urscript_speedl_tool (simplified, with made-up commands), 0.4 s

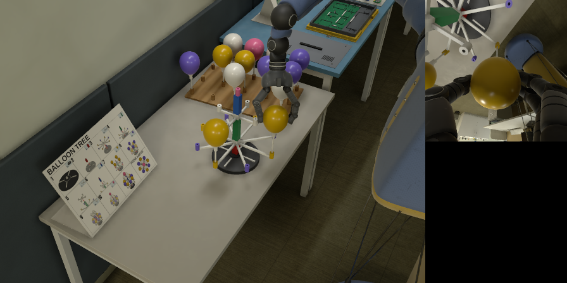R 224 1116 1372, 0 91 -42, 100 1 2, 85, tips 0 -56 176, 15 52 178, -15 51 178. Base. Camera 2138, 0 67 74, 100 1 0

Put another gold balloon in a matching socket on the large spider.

speedl(in_tool([0.005, -0.001, 0.014, 0.00, 0.00, 0.00]), a=5)
rq_move(138)
set_thumb([0.000, 0.000, 0.000])
set_index([0.000, 0.000, 0.000])
set_middle([0.000, 0.000, 0.000])
set_base([0.000, 0.000, 0.000])
